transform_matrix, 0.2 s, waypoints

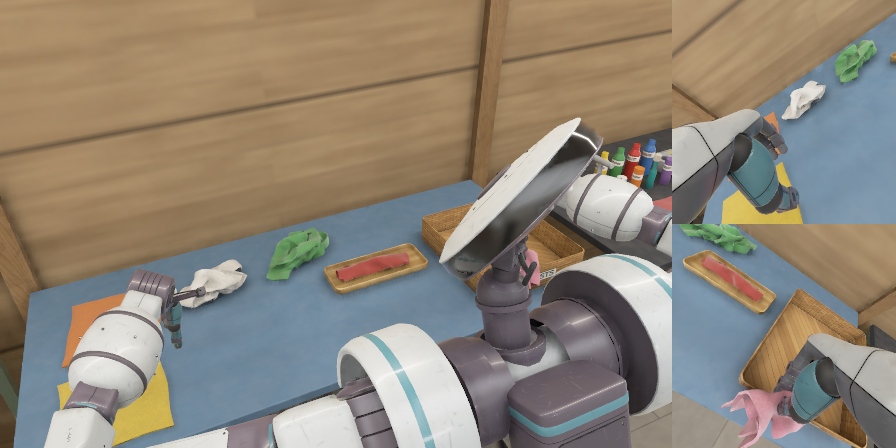R 630 -499 961, -34 1 -94, 94 -1 -34, 1, tips 14 38 154, 30 57 153, 8 64 156. L 727 456 967, 0 0 -100, -100 0 0, 60, tips 21 -18 153, 30 -98 154, 6 -98 155. Base. Camera -342 420 1898, 78 -30 -55, -38 -92 -4
right matrix: 0.015 0.940 -0.341 0.630 1.000 -0.012 0.011 -0.499 0.006 -0.341 -0.940 0.961; gripper: 0.001; thumb: 0.014 0.038 0.154; index: 0.030 0.057 0.153; middle: 0.008 0.064 0.156
left matrix: -0.003 -1.000 -0.001 0.727 -1.000 0.003 0.002 0.456 -0.002 0.001 -1.000 0.967; gripper: 0.060; thumb: 0.021 -0.018 0.153; index: 0.030 -0.098 0.154; middle: 0.006 -0.098 0.155
base: 0.000 0.000 0.000

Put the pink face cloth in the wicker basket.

right matrix: 0.015 0.899 -0.437 0.661 1.000 -0.013 0.008 -0.498 0.002 -0.437 -0.899 0.955; gripper: 0.000; thumb: 0.026 0.080 0.138; index: 0.029 0.040 0.144; middle: 0.007 0.050 0.148
left matrix: -0.003 -1.000 0.001 0.726 -1.000 0.003 0.001 0.456 -0.001 -0.001 -1.000 0.967; thumb: 0.021 -0.017 0.153
